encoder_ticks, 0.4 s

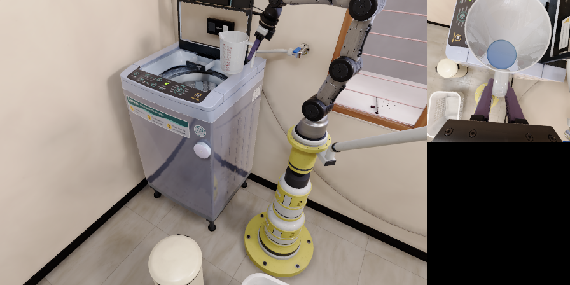R joints 57 -16 7 110 5 58 159, 191 -261 1133, 26 -26 -93, -62 -78 4, 22. Camera 552 759 1574, -14 -75 -65, -98 19 -1
2696,1864,2130,3303,2106,2707,3861,22

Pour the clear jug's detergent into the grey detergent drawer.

2691,1936,2129,3224,2124,2689,3619,0
